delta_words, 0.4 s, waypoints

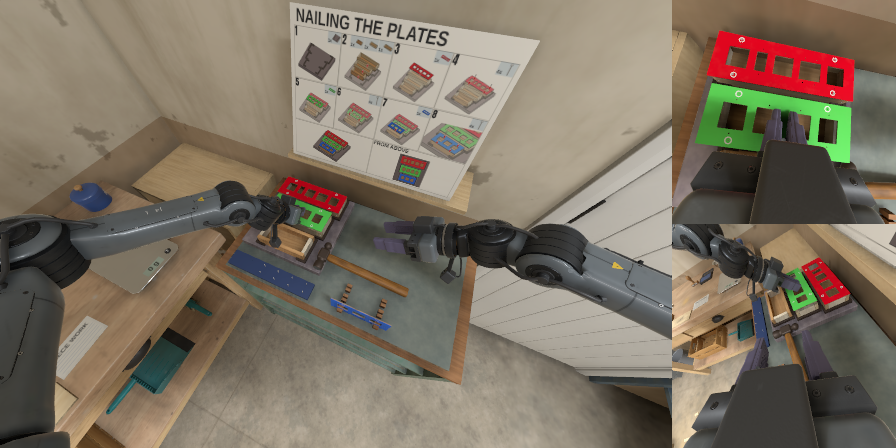R 115 473 265, -78 51 36, 52 21 83, 50. L -121 619 440, 27 77 58, 91 -1 -41, 11. Base. Head 8 58. Camera 728, 0 85 53, 100 0 0

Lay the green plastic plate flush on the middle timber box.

R right 6 down 6 away 2 tipaway 14 ccw 3 tipright 9 L right 2 down 4 away 4 tipaway 0 close 11 B500500500
